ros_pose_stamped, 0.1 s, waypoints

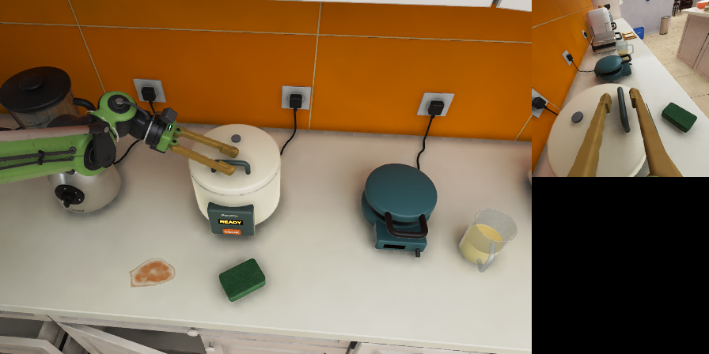R 532 634 1146, 88 1 -47, 1 -100 0, 36. Camera 685 28 1834, -7 63 -77, 99 10 -1
pose: {position: {x: 0.5318, y: 0.6344, z: 1.1463}, orientation: {x: -0.857, y: -0.006, z: -0.515, w: 0.002}}
gripper: {position: 0.0362}

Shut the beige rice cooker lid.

pose: {position: {x: 0.5219, y: 0.6134, z: 1.2116}, orientation: {x: -0.858, y: -0.010, z: -0.514, w: 0.001}}
gripper: {position: 0.0804}
